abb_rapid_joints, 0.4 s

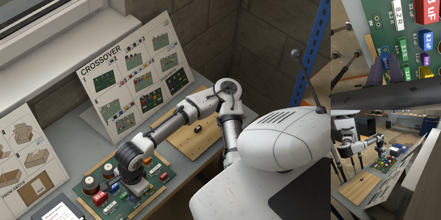R joints 41 96 -84 136 98 -90 -1, 532 154 818, 0 0 -100, 99 12 0, 13. Torso joints 518. Base. Camera -130 546 2180, 50 -39 -77, -61 -79 0
MoveAbsJ [40.7,95.7,-84.3,136.4,98.1,-90.0,-0.7], vmax, fine, tool0;
g_MoveTo 12.7;
Set_torso [517.8];
Set_base [0.0,0.0,0.0];

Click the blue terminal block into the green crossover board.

MoveAbsJ [40.6,94.4,-86.8,136.8,95.4,-89.0,-0.4], vmax, fine, tool0;
g_MoveTo 0.0;
